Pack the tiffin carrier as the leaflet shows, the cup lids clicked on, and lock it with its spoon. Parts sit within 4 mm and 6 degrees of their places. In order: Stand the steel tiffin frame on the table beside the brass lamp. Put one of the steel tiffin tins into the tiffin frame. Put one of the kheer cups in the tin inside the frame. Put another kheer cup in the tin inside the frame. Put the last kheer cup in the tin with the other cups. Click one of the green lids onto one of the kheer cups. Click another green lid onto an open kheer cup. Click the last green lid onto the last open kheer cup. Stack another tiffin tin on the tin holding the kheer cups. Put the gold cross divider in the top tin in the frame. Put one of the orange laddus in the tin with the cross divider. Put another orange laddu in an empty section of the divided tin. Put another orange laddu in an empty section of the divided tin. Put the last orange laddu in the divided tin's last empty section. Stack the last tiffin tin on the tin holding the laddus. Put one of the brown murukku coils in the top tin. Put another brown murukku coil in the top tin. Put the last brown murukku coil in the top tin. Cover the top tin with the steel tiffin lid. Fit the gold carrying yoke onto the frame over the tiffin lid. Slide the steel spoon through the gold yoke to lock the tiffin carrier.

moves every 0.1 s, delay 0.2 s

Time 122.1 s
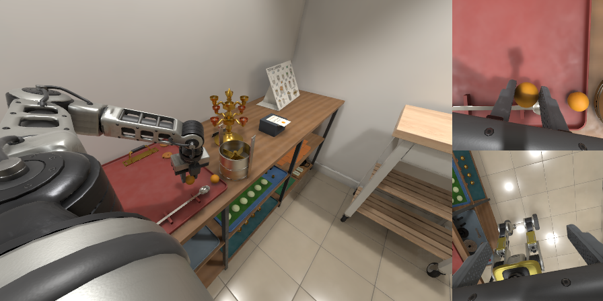C537 R589516263500600500571500429110e593476192 L474607359481597518589509546034e419533333 E545538

L544471533501515500500
L542479538500511500500
L540488542500507500500
L537497545
L530501541501501499500e540496511
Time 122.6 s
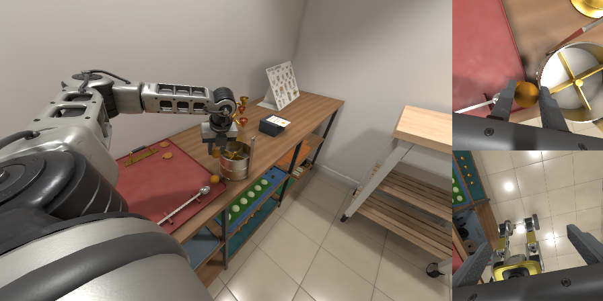C537 R589517263500600500571500429110e593476192 L498592378486596522598509520034e440529345 E545538

L521503531
L512501519
L505501507
hold
hold
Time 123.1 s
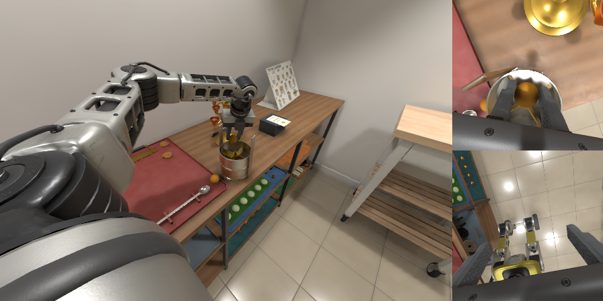C537 R589516263500600500571500429110e593476192 L510592394487596523598509518034e454528348 E545538

hold
hold
L499509501
L498519501
L498527500
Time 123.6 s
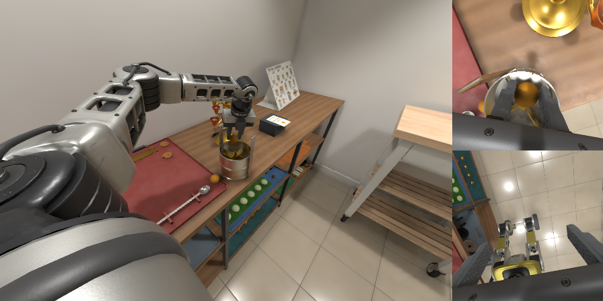C537 R589516263500600500571500429110e593476192 L510593394487596523598508518034e454529348 E545538

L499530500
L500525500
L500517500
L500508500
hold
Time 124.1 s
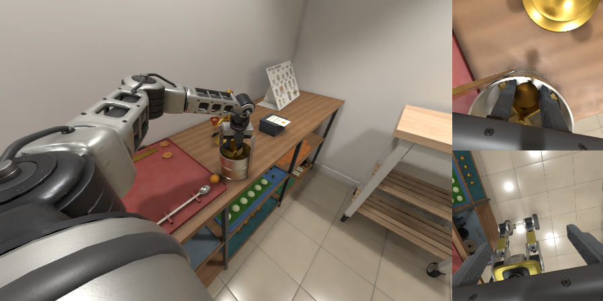C537 R589516263500600500571500429110e593476192 L510606395487596523598509518034e456534348 E545538

hold
hold
hold
L501501500
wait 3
L500500499
hold
L500500500
hold
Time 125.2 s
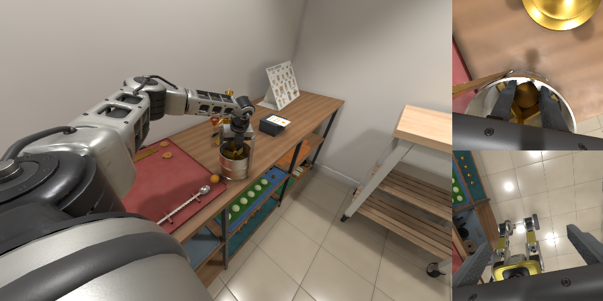C537 R589516263500600500571500429110e593476192 L510607394487596523598509518034e456534348 E545538

L500501500
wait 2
L500502500499500501503
hold
L500493499500500500500
L500480498
L501470498
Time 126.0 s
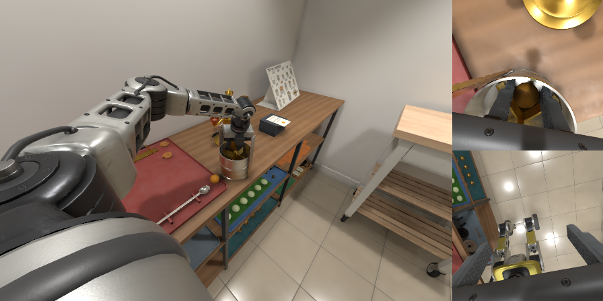C537 R589516263500600500571500429110e593476192 L510606394486596523598509518037e456533348 E545538

L501467498
L499472495500502500500
L494481491500506499500
L486490482500514496500
L478497470500523494500
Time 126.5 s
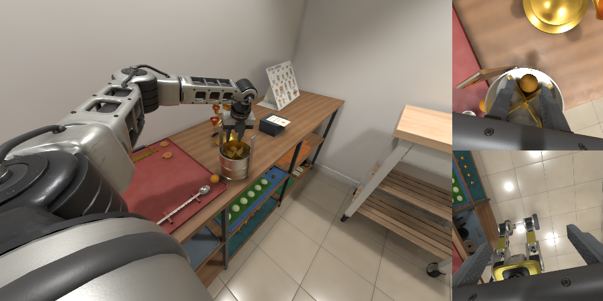C537 R589516263500600500571500429110e593476192 L509591391489596524599508514037e451529348 E545538

L472503462499528492500
L471508458498531492500
L475516462498527493500
L482528472497520495500
L489533484498512497500
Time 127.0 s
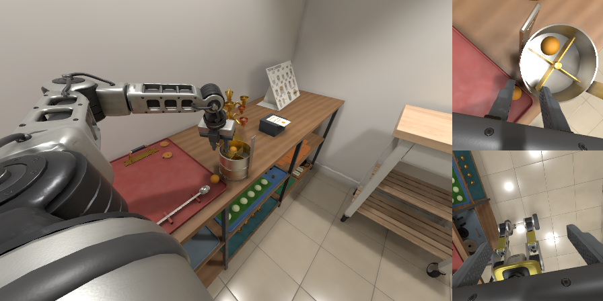C537 R589516263500600500571500429110e593476192 L495594372513597522594495465037e421532335 E545538

L495530493499505499500
L498520498
L500509499
L500502500
hold
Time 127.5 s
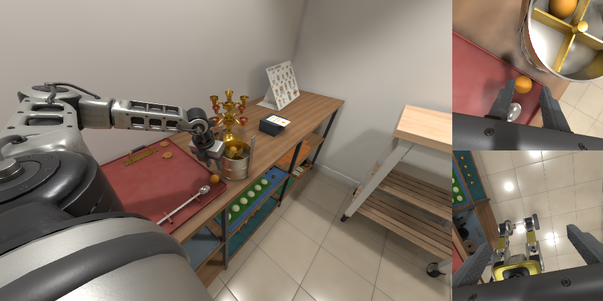C537 R589516263500600500571500429110e593476192 L492607368518597518589492455037e418533332 E545538

hold
hold
L500510500500500499513
L501521500
L501527500
L500527501
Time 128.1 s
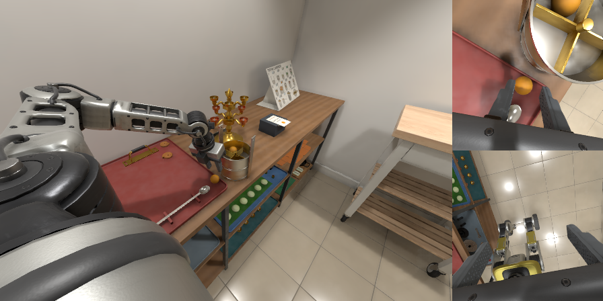C537 R589516263500600500571500429110e593476192 L492611368519597518589491455050e419534333 E545538

L500522500
L500515499
L500507500
hold
L500500500
